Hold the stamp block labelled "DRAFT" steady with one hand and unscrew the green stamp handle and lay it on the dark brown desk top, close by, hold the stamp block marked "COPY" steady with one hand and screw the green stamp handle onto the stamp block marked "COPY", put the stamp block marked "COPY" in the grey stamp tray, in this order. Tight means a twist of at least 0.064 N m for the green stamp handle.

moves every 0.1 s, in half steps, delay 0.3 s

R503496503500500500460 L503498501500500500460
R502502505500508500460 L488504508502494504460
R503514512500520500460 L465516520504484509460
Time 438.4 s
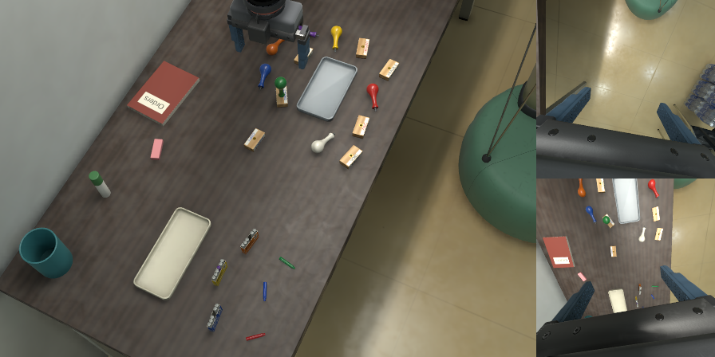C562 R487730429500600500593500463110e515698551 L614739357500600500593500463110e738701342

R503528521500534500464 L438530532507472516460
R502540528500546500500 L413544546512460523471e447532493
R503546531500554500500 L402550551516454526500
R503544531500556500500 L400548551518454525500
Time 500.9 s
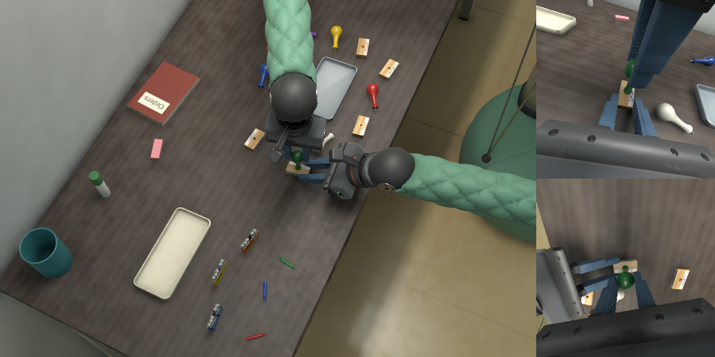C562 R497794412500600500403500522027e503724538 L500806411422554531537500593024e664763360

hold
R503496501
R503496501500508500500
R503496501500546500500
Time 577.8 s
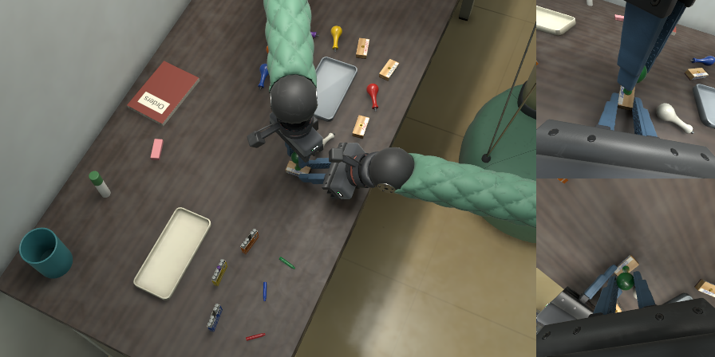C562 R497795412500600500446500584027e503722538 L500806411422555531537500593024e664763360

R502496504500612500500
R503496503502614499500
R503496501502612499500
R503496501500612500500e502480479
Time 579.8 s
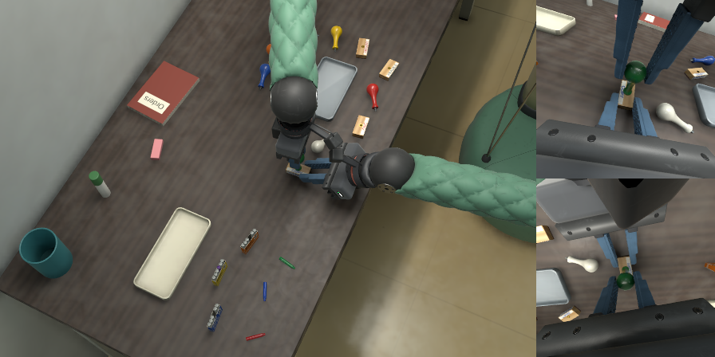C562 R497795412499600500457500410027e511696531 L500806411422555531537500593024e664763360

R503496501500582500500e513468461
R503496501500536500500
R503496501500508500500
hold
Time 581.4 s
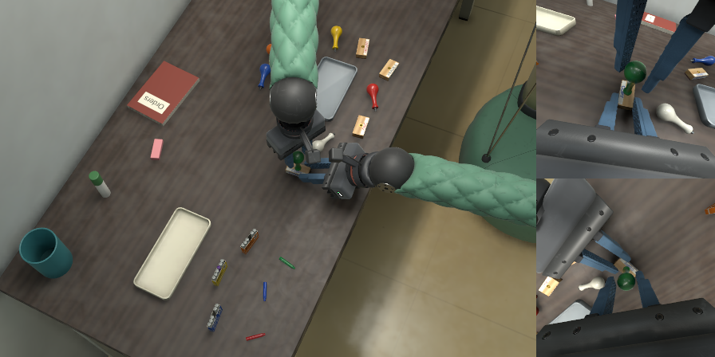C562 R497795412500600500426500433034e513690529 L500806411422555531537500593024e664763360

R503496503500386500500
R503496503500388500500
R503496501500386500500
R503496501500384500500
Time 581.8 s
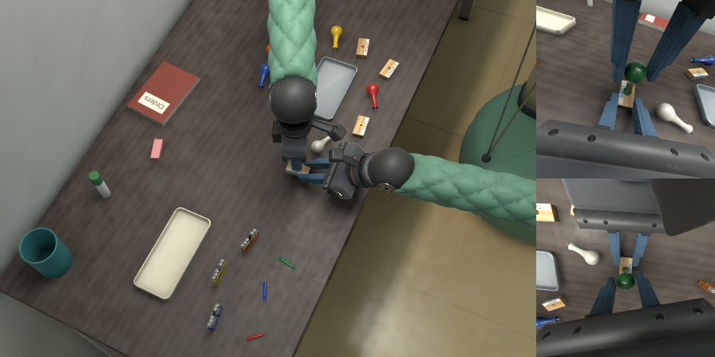C562 R497795412500600500500500400034e509701533 L500806411422555531537500593024e664763360

R503496501500386500500
R502496504501386502500
R503498503500390500500
R503496501500392500500e490528493
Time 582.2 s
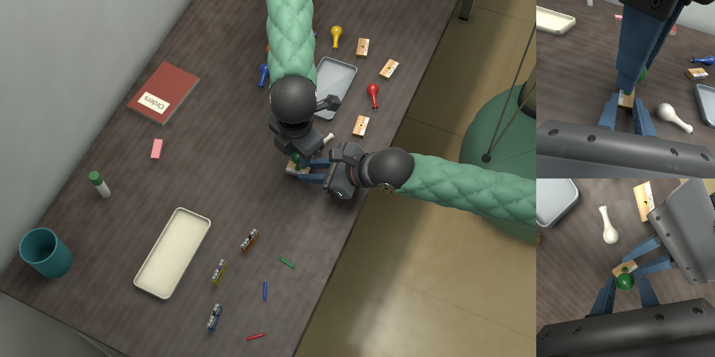C562 R497795412500600500575500434034e506709535 L500806411422555531537500593024e664763360

R501496502500390500500
R502496504500392500500
R503494501498392501500
R503496503500390500500
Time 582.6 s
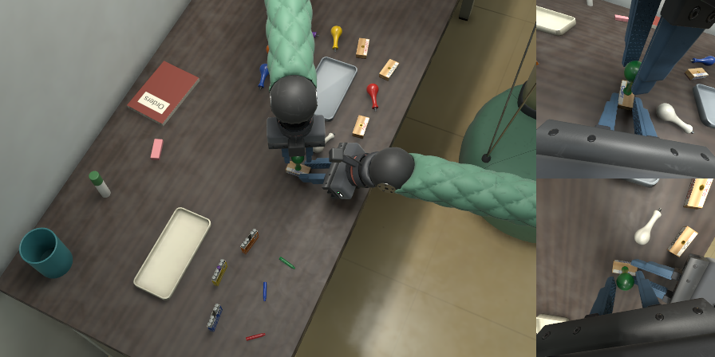C562 R497795412500600500599500511034e505715537 L500806411422555531537500593024e664763360

R503496503501392502500
R503496501501392502500
R503496501500390500500e495512489
R503496501500392500500
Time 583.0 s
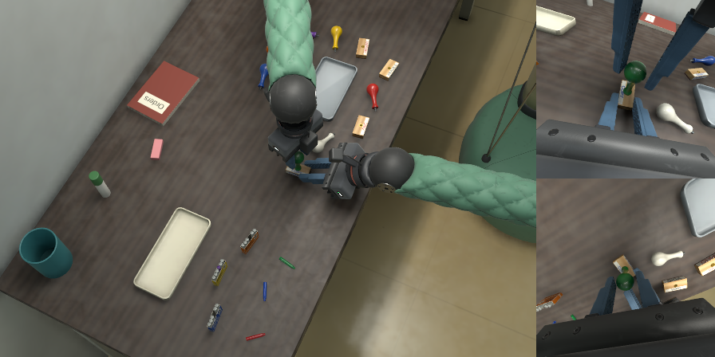C562 R497795413500600500561500579034e504719538 L500806411422555531537500593024e664763360

R503498503500392500500
R503496503500390500500
R503494501500392500500
R501494502500394500500
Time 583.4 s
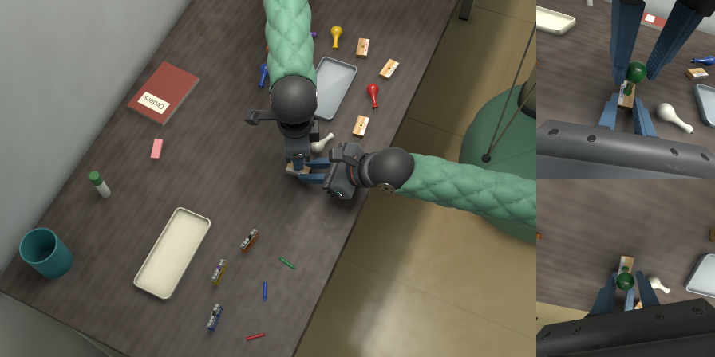C562 R497795412500600500485500599034e503722538 L500806411422555531537500593024e664763360

R501496502500396500491
R503496501500428500500
R503496501500470500500
hold
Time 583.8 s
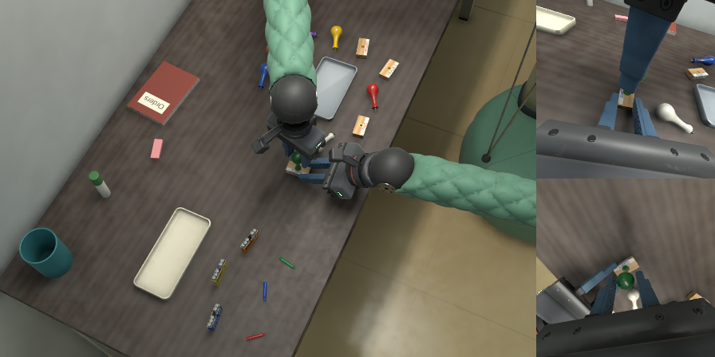C562 R497795412500600500418500558034e503723538 L500806411422555531537500593024e664763360

R503496503498504501500
R503496503498538501497e498500490
R503496503500582500500
R503496501500608500500
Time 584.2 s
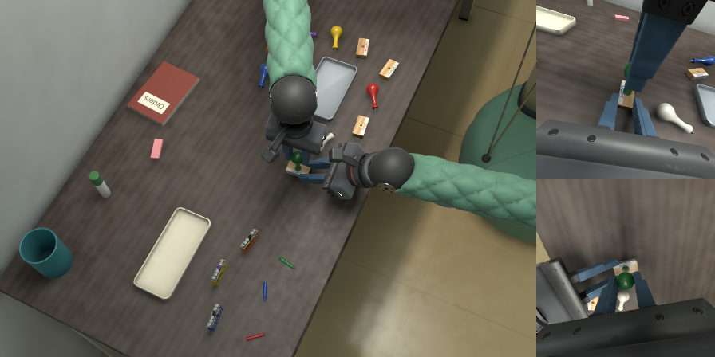C562 R497795412500600500407500538027e503723538 L500806411422555531537500593024e664763360

R503496501500612500500
R503496501500612500500e501488487
R503496503500614500500
R502496504500612500500
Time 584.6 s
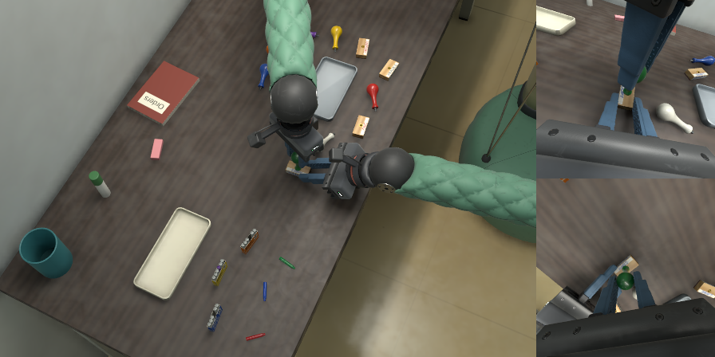C562 R497795412500600500445500583027e503723538 L500806411422554531537500593024e664763360

R502496504500612500500
R503498503500614500500
R503496501500614500500
R503496503500614500500e501484482
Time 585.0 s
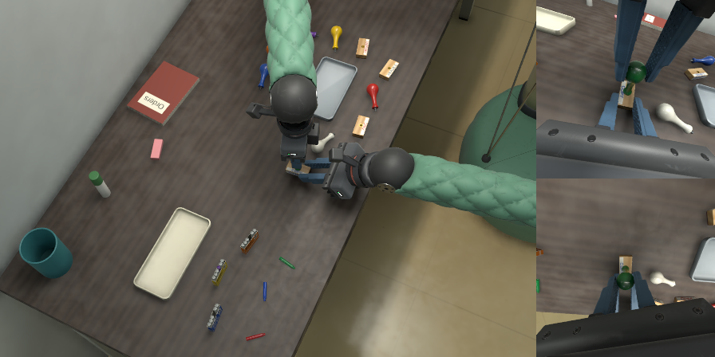C562 R497795412500600500524500597027e503722538 L500806411422554531537500593024e664763360

R503496503502612499500
R503496503502614499500
R503496503500612500500
R503496503500612500500
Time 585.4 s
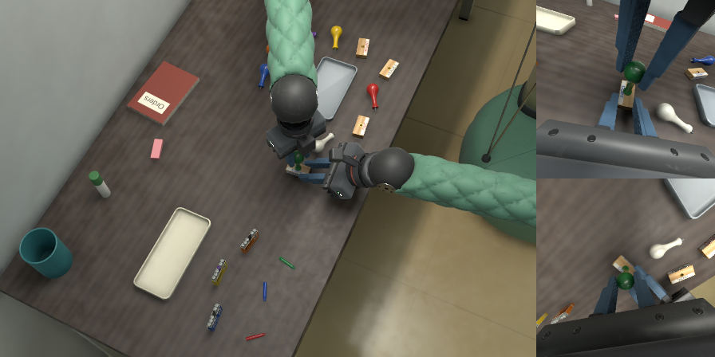C562 R497795412499600499589501546027e504719538 L500806411422555531538500593024e664763360

R503496503500614500500
R503498503500614500500e503480481
R503498503499612498500
R503498503499612498500
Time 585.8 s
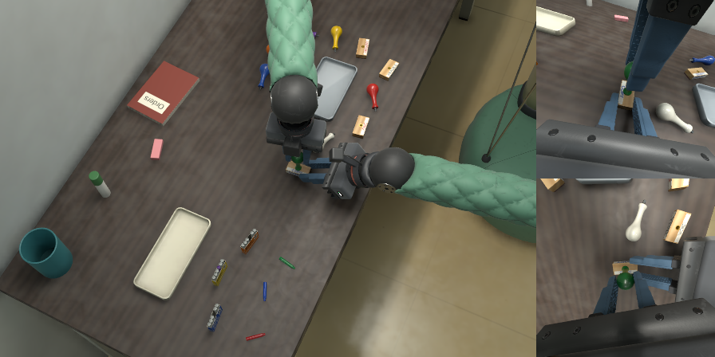C562 R497795412499600500594500466027e505715537 L500806411422554531538500593024e664763360

R503498503500614500500
R503498503500614500500
R503498503500612500500
R503498503500610500500
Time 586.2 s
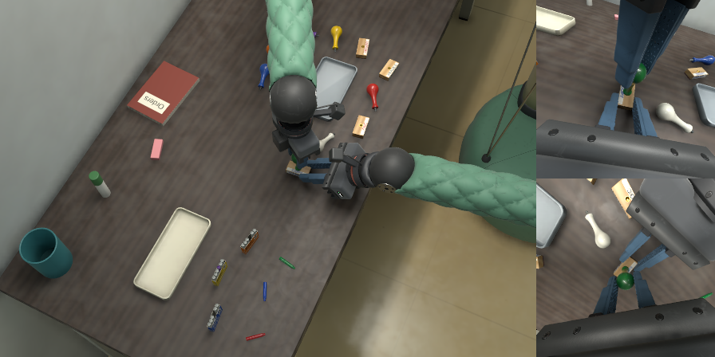C562 R497795412500600500547500412027e506711536 L500806411422555531538500593024e664763360

R503498503502612499500
R503498503502614499500
R503498503500614500500
R503496503500612500500
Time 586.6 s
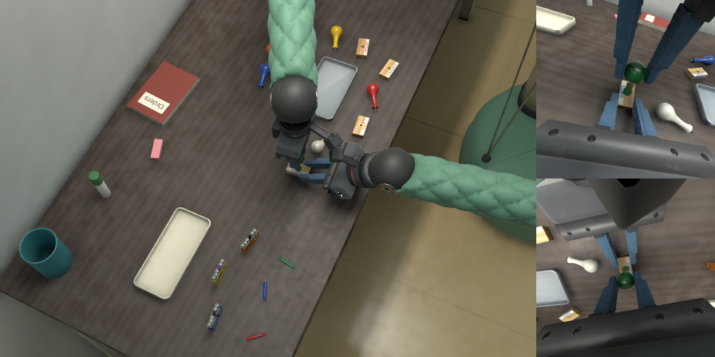C562 R497795412500600500457499410027e508704534 L500806411422555531537500593024e664763360

R503496503500586500500
R503496501500542500500
hold
hold
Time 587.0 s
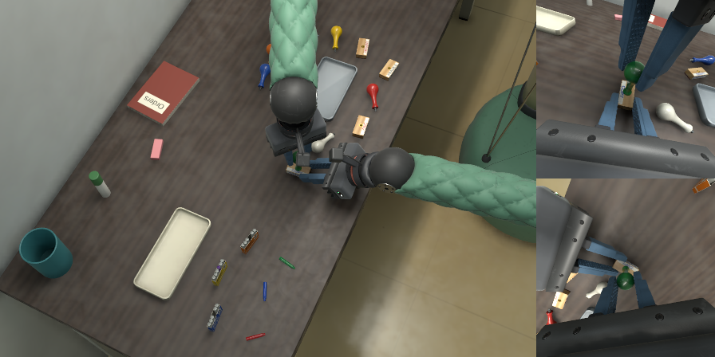C562 R497795412500600500407500463027e511695531 L500806411422555531538500593024e664763360

R503496503500500500507
hold
hold
hold
R503496501500492500500
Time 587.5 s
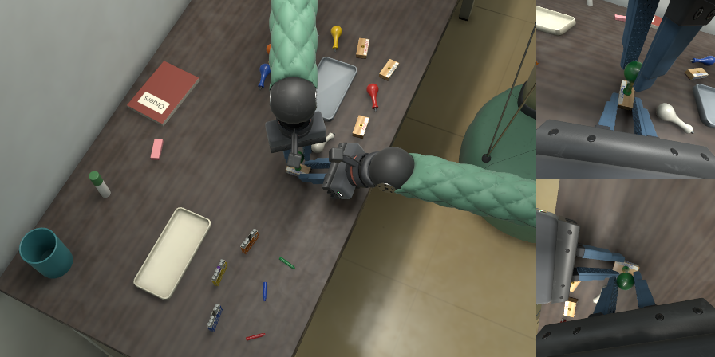C562 R497795413500600500402500481027e512692530 L500806411422555531537500593024e664763360

R503496501500452500500
R503496501500410500500
R501498502500390500500
R501496502500388500500
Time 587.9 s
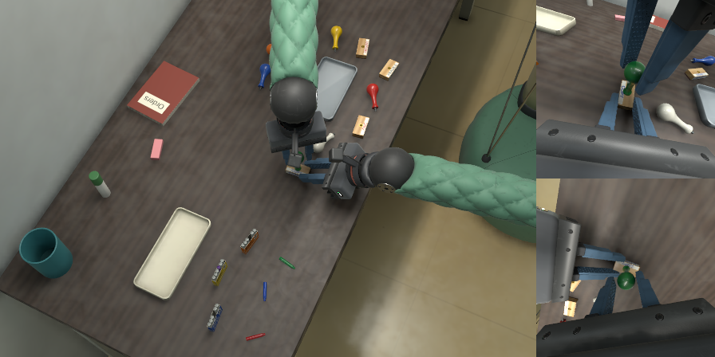C562 R497795413500600500402500479034e512693530 L500806411422555531537500593024e664763360

R503496501500386500500
R503496503500384500500
R503496503500386500500
R503496501500388500500
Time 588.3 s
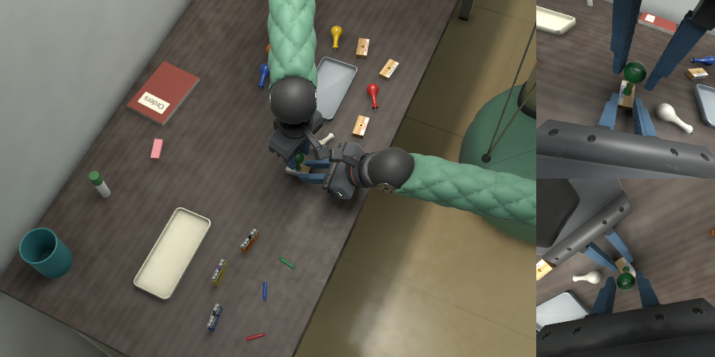C562 R497795412500600500442500419034e509702533 L500806411422555531537500593024e664763360

R503496501500386500500
R503496501500386500500
R503496503500386500500
R503496503500388500500e490532492
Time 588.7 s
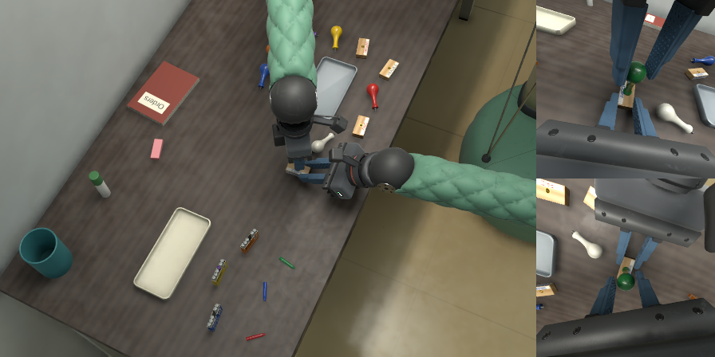C562 R497795412500600500523500403034e506709535 L500806411422555531537500593024e664763360

R503498503500390500500
R501498502500392500500
R501496502498392501500
R503496501498392501500
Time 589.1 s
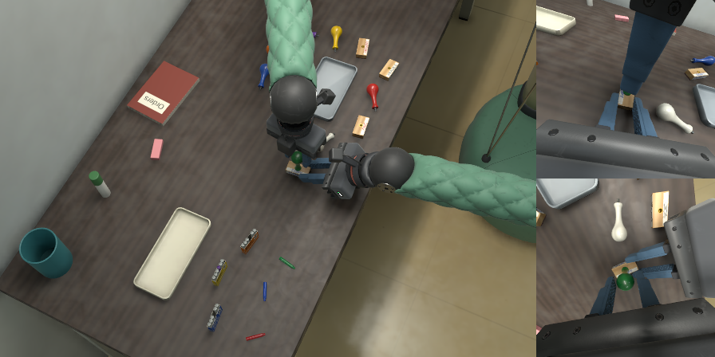C562 R497795412500600500582500443034e505716537 L500806411422555531537500593024e664763360

R503496503501392502500
R503496503501392502500
R503496501500392500500e495512489
R503494501500390500500
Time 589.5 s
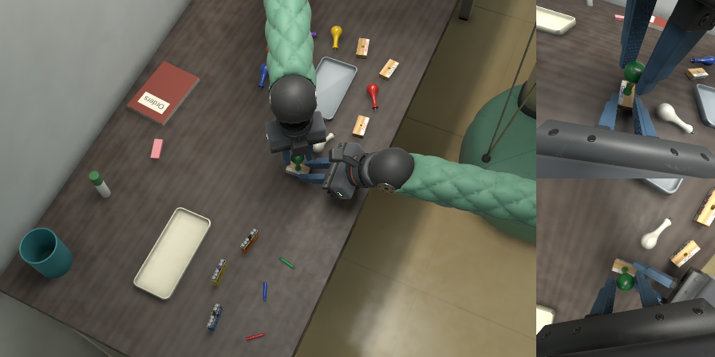C562 R497795412500600499595500530034e504720538 L500806411422555531537500593024e664763360

R501496502500390500500
R503496501500392500500
R503496503500390500500
R503496503500392500500
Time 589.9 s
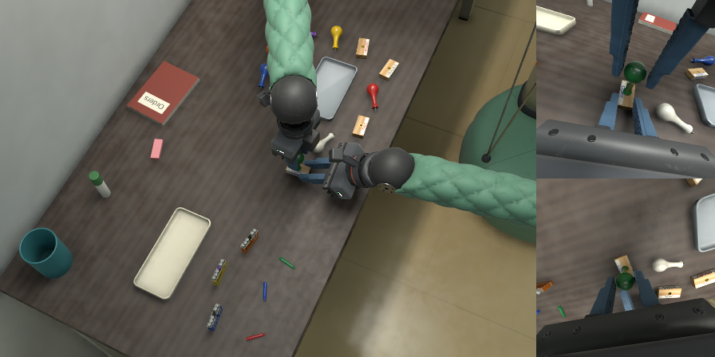C562 R497795412500600500544500590034e503723538 L500806411422555531537500593024e664763360

R502496504500392500500
R501496502498392501500
R503496501498390501500e497506488
R503496501500394500491
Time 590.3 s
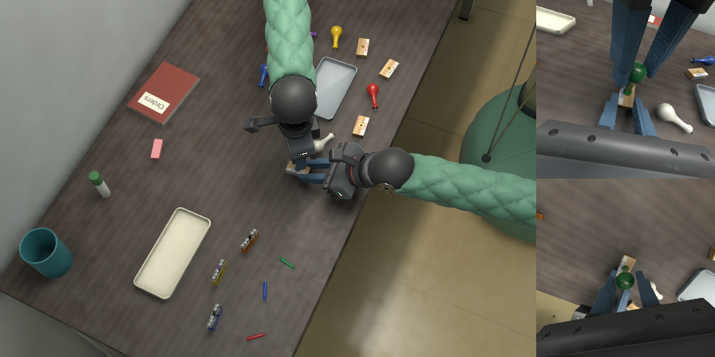C562 R497795412500600500466500594034e503724538 L500806411422555531537500593024e664763360

R503496501500430500500
hold
hold
R503496503500506500500
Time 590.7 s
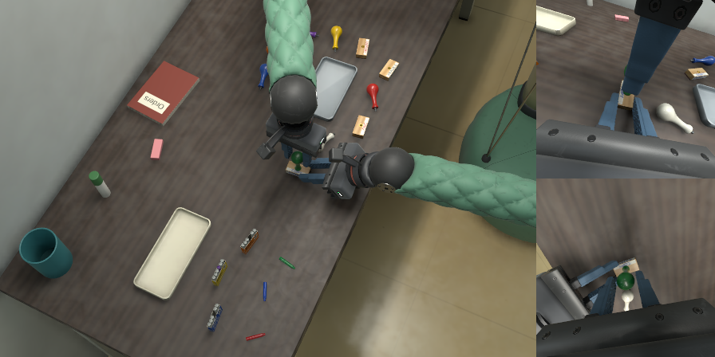C562 R497795412500600500409500541034e503725538 L500806411422555531537500593024e664763360

R503496503500540500497
R503496503500582500500
R503496501500604500500e500490489
R503496501500608500500
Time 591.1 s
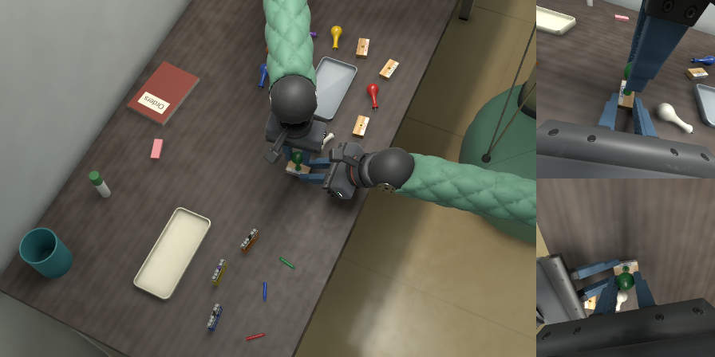C562 R497795412500600500405500532027e503725538 L500806411422555531537500593024e664763360

R503498503500610500500
R503496503500612500500
R503496503500612500500e501486487
R503498503502614499500
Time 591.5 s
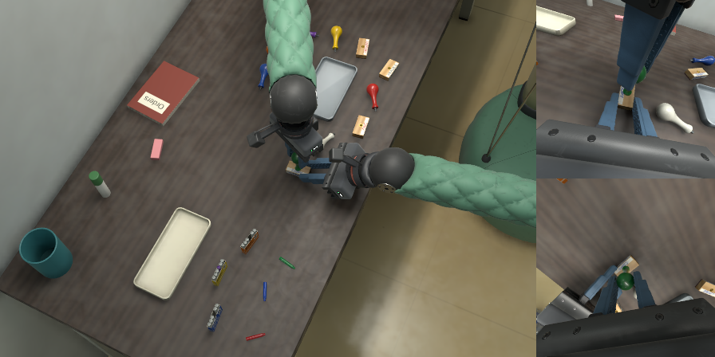C562 R497795412500600500446500584027e503725538 L500806411422555531537500593024e664763360

R502498504502612499500
R501496502502614499500e501482482
R503496501500612500500
R503498503500614500500
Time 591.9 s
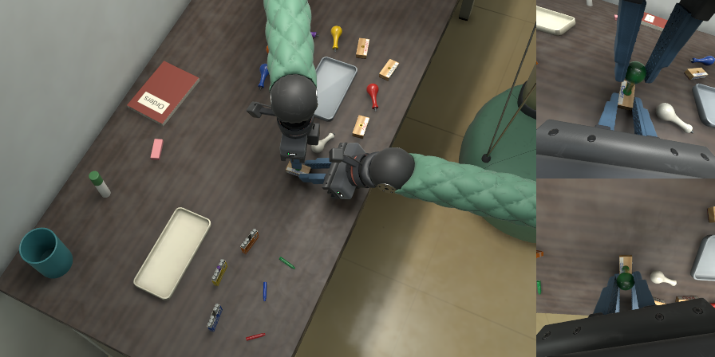C562 R497795412500600499527501596027e503723538 L500806411422555531537500593024e664763360

R503496503500614500500
R503496503502614499500
R503496503502614499500e501482482
R503496503500612500500
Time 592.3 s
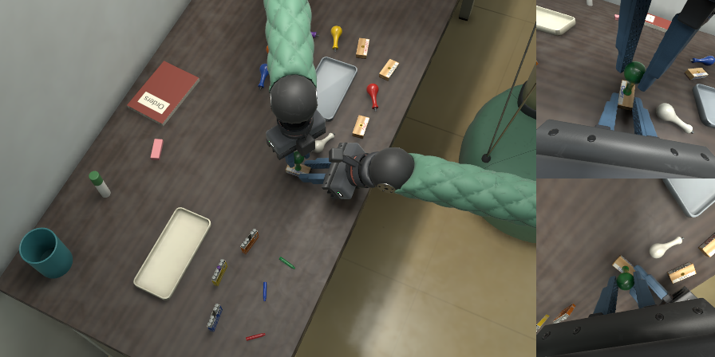C562 R497795412500600499589501545027e504721538 L500806411422555531537500593024e664763360

R503498503500614500500
R503498503500614500500
R503496503500614500500
R503498503500614500500
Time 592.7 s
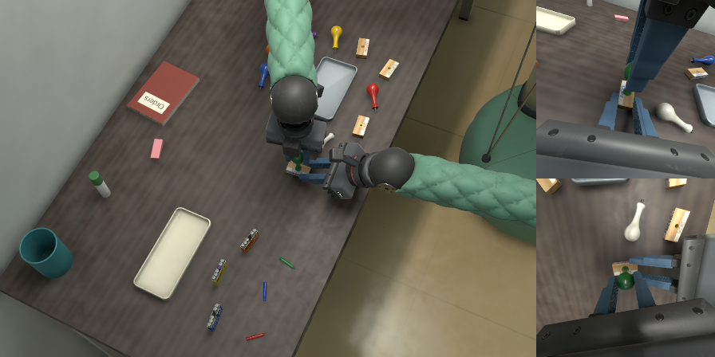C562 R497795412500600500593500463027e504718537 L500806411422554531538500593024e664763360

R503498503500612500500
R503498503500614500500
R503496503500612500500
R503498503500612500500e504478480
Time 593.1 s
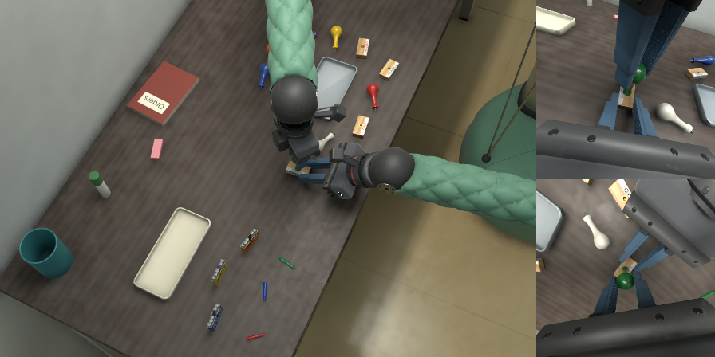C562 R497795412500600500535500406027e505713536 L500806411422554531537500593024e664763360

R503498503500614500500
R503498503500614500500
R503498503500614500500
R503496503500594500500
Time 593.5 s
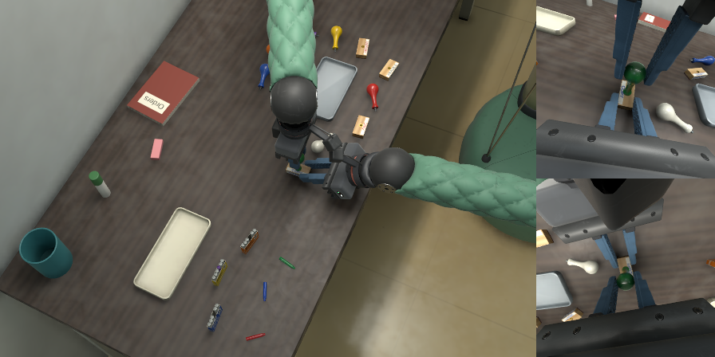C562 R497795412500600500453500412027e507707535 L500806411422554531537500593024e664763360

R503496501500548500500
hold
hold
R503496503500500500507
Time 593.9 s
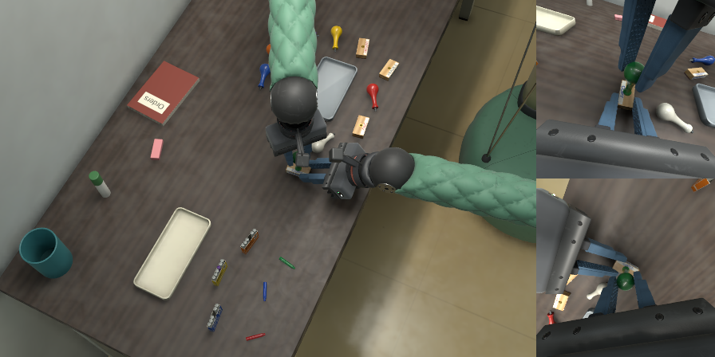C562 R497796412500600500404500471027e509700533 L500806411422555531537500593024e664763360

hold
hold
R503496501
R503496501500494500500
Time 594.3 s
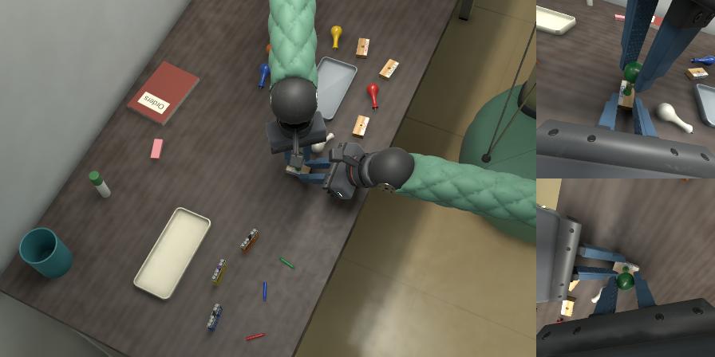C562 R497796412500600500403500477028e509700533 L500806411422555531537500593024e664763360

R503496501500458500500
R501496502500414500500
R502496504500390500500
R502496504500386500500
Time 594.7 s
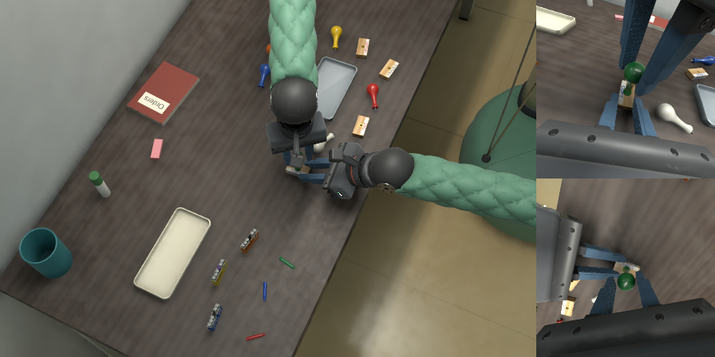C562 R497796412500600500403500475034e509700533 L500806411422555531537500593024e664763360

R503496503500386500500
R503496501500386500500
R503496501500386500500
R503496501500384500500
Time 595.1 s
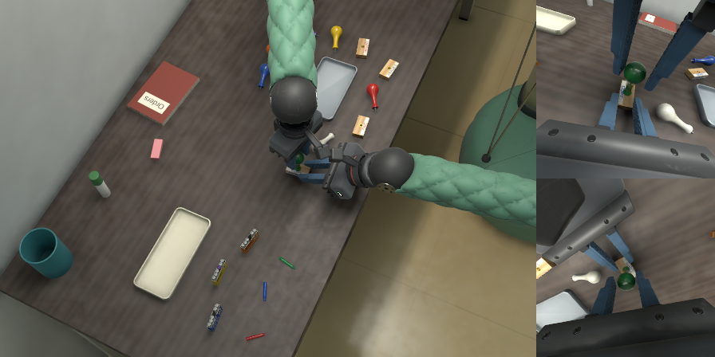C562 R497796413500600500444500417034e507707535 L500806411422555531537500593024e664763360

R503496501500386500500e489536494
R503496503501390502500
R502498504500392500500
R503494501500390500500
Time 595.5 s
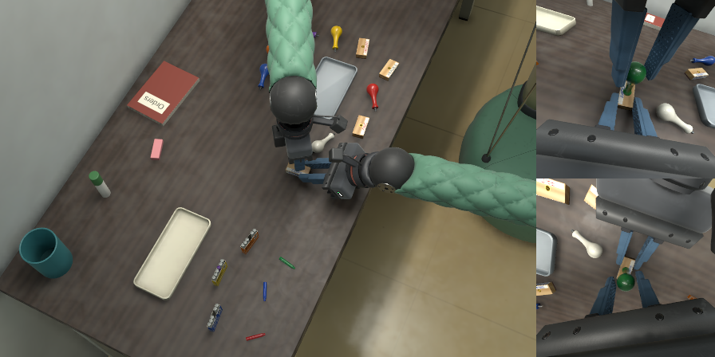C562 R497796412500600500525500403034e505713536 L500806411422555531537500593024e664763360

R503496501500390500500
R503496501500392500500
R502496504500392500500
R502496504500392500500e495512489
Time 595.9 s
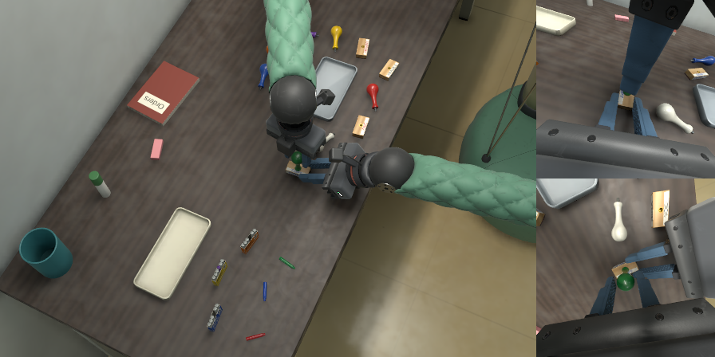C562 R497796412500600500588500452034e504719537 L500806411422555531537500593024e664763360

R503494503498390501500
R503496501498392501500
R503496501501392502500
R503496501501392502500
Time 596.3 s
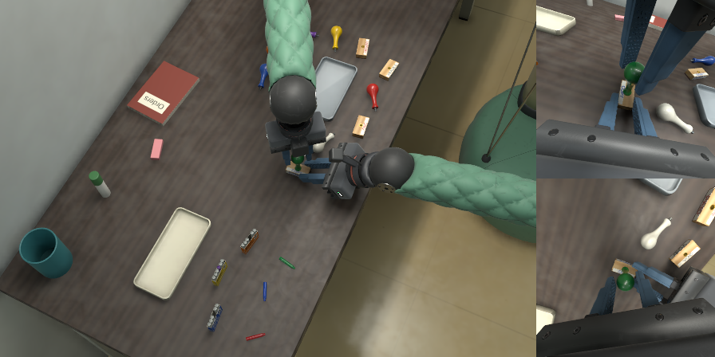C562 R497795412500600500595500530034e503722538 L500806411422555531537500593024e664763360

R503496501500390500500
R502496504500394500500e497506488
R502496504500392500500
R503496503500390500500
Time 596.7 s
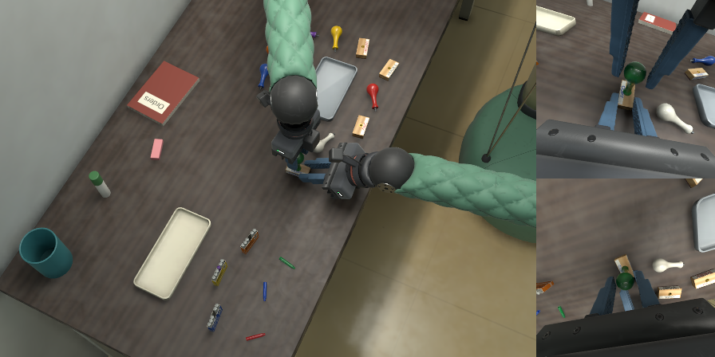C562 R497795412500600500544500590034e503723538 L500806411422555531537500593024e664763360

R503494501500392500500
R503496501500390500500
R503496501498392501500e497506488
R503496501498394501491
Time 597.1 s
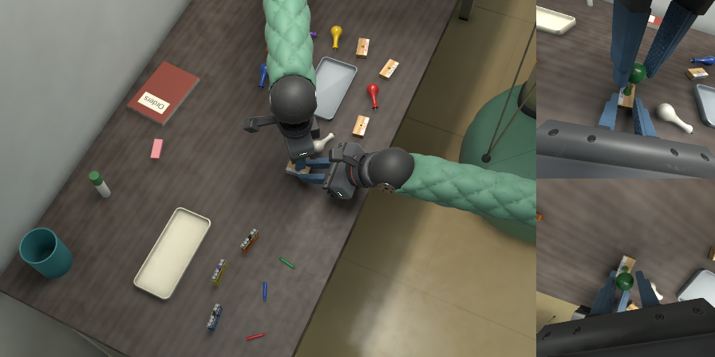C562 R497795413500600500466500594034e503725538 L500806411422555531537500593024e664763360

R503496503500424500500
R503496503500464500500
R503496501
R503496501500502500500
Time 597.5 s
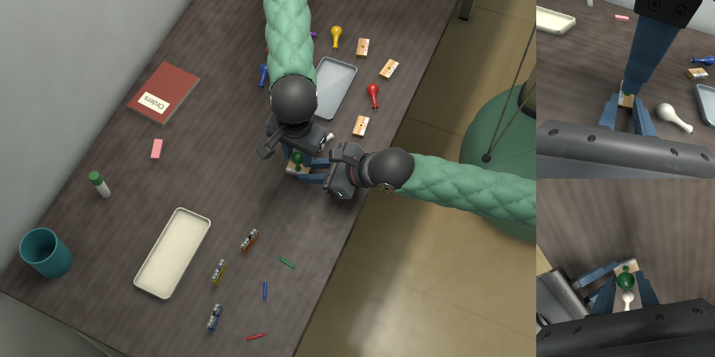C562 R497795412500600500413500550034e502727539 L500806411422555531537500593024e664763360

R503496501500534500497
R503496501500576500500
R503496501500600500500e499492487
R503496503500606500500
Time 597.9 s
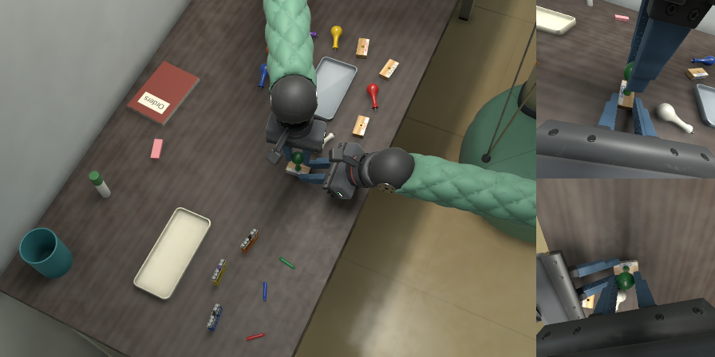C562 R497795412500600500404500527027e502727538 L500806411422555531537500593024e664763360

R502496504500608500500
R501496502500610500500
R503496501500610500500
R503496501500608500500
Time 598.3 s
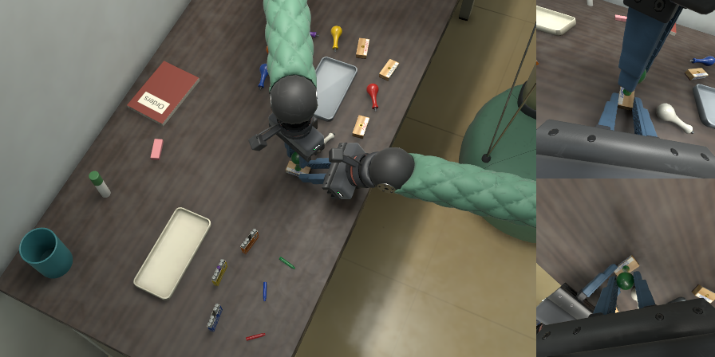C562 R497795412500600500440500580027e502726538 L500806411422555531537500593024e664763360

R502496504501608502500e500490485
R502496504503608501500
R502496504502608499500
R503496503500608500500
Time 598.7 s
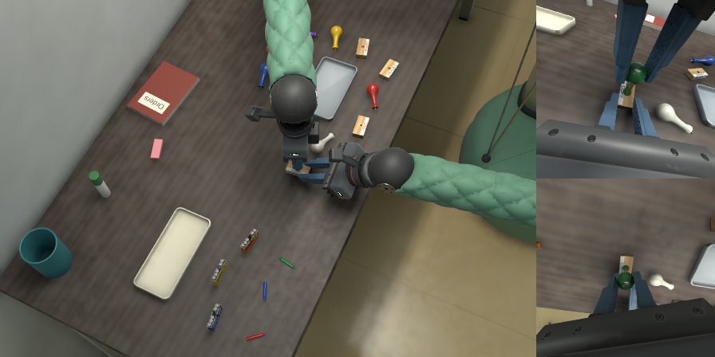C562 R497795412500600499517501599027e503724538 L500806411422555531537500593024e664763360

R503496503500606500500
R503496503500608500500
R502496504502610499500e501484482
R502496504502612499500
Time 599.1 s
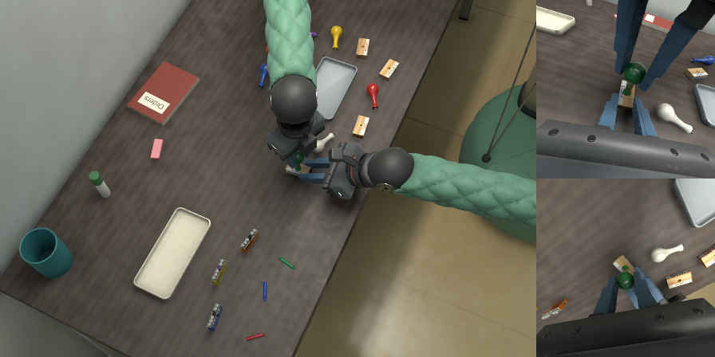C562 R497795412500600500577500564027e503722538 L500806411422555531538500593024e664763360

R503496503500614500500
R503496503500614500500
R503496503499612498500
R503496503499614498500e502484484
